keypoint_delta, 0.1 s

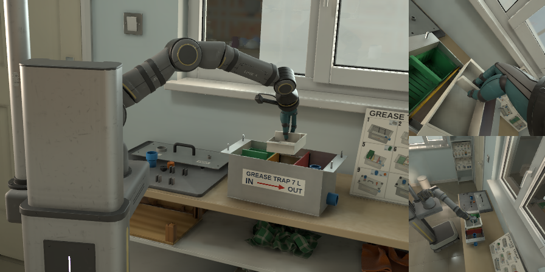R 272 481 1696, 0 100 -1, 46 1 89, 4, tips 12 28 105, 18 44 106, 4 46 105. Base. Camera 692, 1 28 96, 100 -3 0

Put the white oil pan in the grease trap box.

R500503498500501508497501500t501507498i500495499m500498499
